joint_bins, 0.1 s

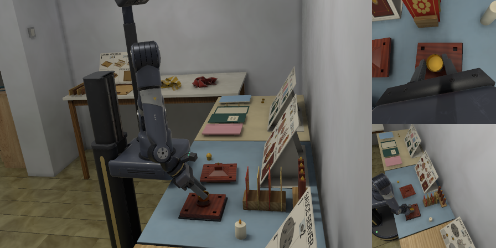R joints 64 43 118 -108 -41 -150, 325 -230 70, 59 21 -78, 34 -94 0, 43. Torso joints 528. Base. Camera 695 -1394 777, -31 89 -34, 95 30 -10

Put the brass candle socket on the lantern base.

128 128 128 128 128 128 77 128 128 128 128
